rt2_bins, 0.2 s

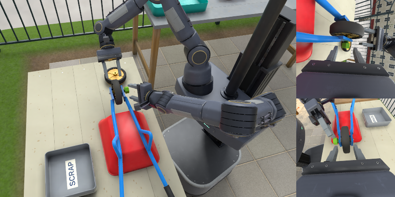R 442 -345 882, 25 78 -57, 95 -31 0, 50. L 411 -235 850, 16 -87 -46, -15 -48 86, 49. Base. Camera 787 340 1652, -40 -48 -78, -81 58 6

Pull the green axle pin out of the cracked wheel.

0 132 140 120 128 128 128 139 131 115 121 128 128 128 141 128 128 128
